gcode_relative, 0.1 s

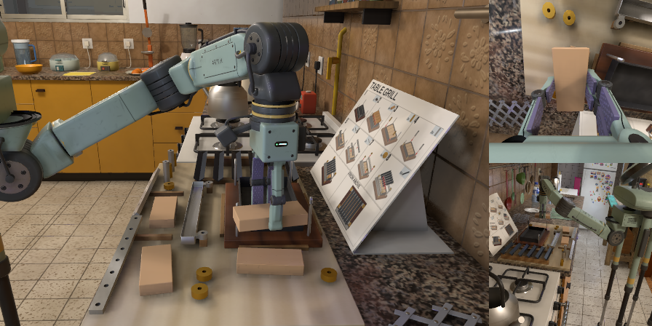R 670 -322 119, 0 -1 -100, 4 100 -1, 49. Base. Camera 481 -860 401, 25 91 -34, 97 -26 1

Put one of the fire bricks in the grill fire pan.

G91 G1 X8.2 Y22.2 Z6.1 A0.0 B0.0 C-1.6 S40.1
